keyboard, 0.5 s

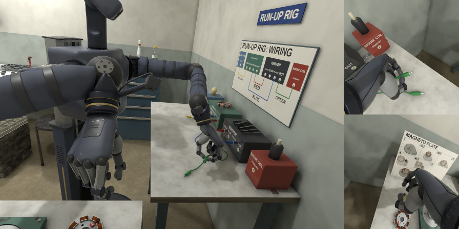R -78 275 284, 25 97 -3, -13 0 -99, 11, tips 17 28 106, 17 66 107, 6 43 74, -10 40 66, -21 39 59. L 170 423 607, -26 92 -29, -93 -16 32, 1, tips 18 -35 106, 19 -56 108, 7 -45 63, -10 -42 56, -22 -42 51. Base. Camera 494, 4 38 92, 99 -11 0

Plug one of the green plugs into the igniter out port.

L> d14 r2 w22 i1 q20 j3 x1
